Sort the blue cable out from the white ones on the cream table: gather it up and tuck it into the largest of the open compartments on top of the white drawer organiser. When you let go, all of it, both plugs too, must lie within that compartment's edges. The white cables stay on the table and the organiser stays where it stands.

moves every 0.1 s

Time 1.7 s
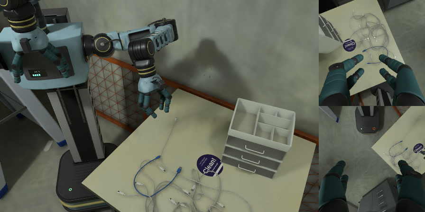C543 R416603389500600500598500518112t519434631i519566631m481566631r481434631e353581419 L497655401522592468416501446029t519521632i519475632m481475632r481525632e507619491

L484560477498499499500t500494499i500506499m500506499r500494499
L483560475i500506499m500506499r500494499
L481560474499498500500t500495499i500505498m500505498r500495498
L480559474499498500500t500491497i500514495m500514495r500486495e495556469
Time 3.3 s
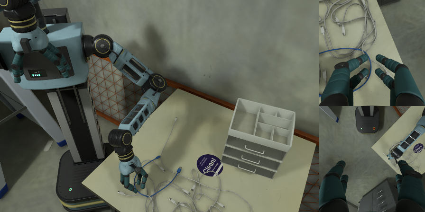C543 R416603389500600500598500518112t519434631i519566631m481566631r481434631e354581419 L476728371524591465418500443015t519516631i519485631m481485631r481515631e493670461

hold
L501506502
hold
hold
hold
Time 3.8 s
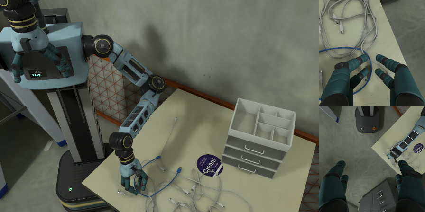C543 R416603389500600500598500518112t519434631i519566631m481566631r481434631e354581419 L477731371524591465418500443015t519516631i519485631m481485631r481515631e492671461

hold
hold
R498499502
R497499503 L499499502
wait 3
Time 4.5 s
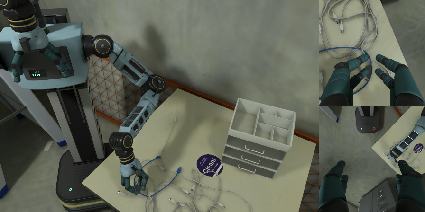C543 R416603390500600500598500518112t519434631i519566631m481566631r481434631e353581419 L477731371524591465418500443015t519516631i519485631m481485631r481515631e492671461

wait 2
L500501500
L500503500
L500505500
L499506501499500500500
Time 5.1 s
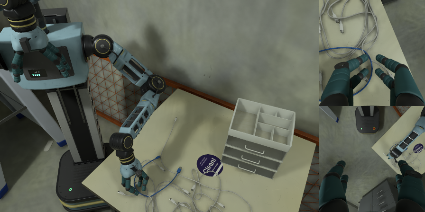C543 R416603390500600500598500518112t519434631i519566631m481566631r481434631e353581419 L477732371524591466418500443015t519516631i519485631m481485631r481515631e492671461

L499506501
L499507501
L499507501
L499507501
